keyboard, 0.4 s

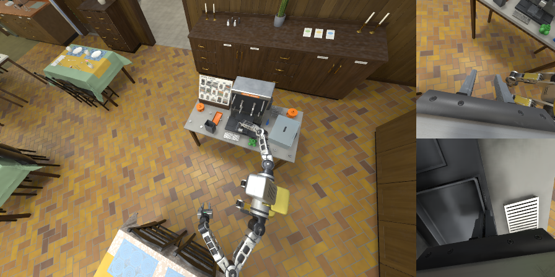R 203 1533 746, 0 100 -1, -37 -1 -93, 2. L -168 1235 -40, -2 77 64, 100 0 4, 40. Base. Camera 1571, -11 91 40, 99 12 0

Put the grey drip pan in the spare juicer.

R> f1 s1 z12
